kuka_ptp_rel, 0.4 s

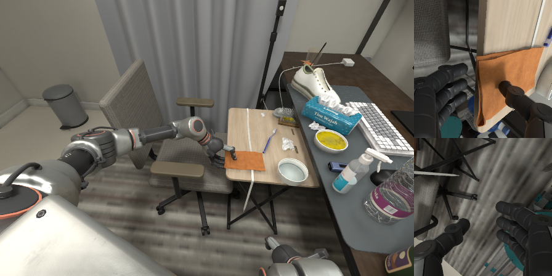R joints -18 -6 -40 132 -17 -97 156, 351 -64 667, 35 21 -91, -55 -74 -38, 36, tips 0 -28 145, 23 26 147, 0 26 147, -23 26 147. L joints 47 42 -67 67 -77 48 -67, 638 208 643, 24 -60 -77, 28 -71 64, 43, tips 0 31 145, 23 -29 147, 0 -30 147, -23 -30 147. Torso joints 580. Base. Head 28 45. Camera 122 38 1312, 63 33 -71, 47 -88 0

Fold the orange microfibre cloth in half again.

L: PTP_REL {A1 -0.04, A2 0.63, A3 0.12, A4 0.62, A5 0.12, A6 0.15, A7 0.08}
L: GRIP(34.9)
L: SET_thumb({thumb_x 0.0, thumb_y -2.3, thumb_z -0.1})
L: SET_index({index_x 0.0, index_y 3.0, index_z 0.1})
L: SET_middle({middle_x 0.0, middle_y 3.2, middle_z 0.0})
L: SET_ring({ring_x 0.0, ring_y 3.0, ring_z 0.1})
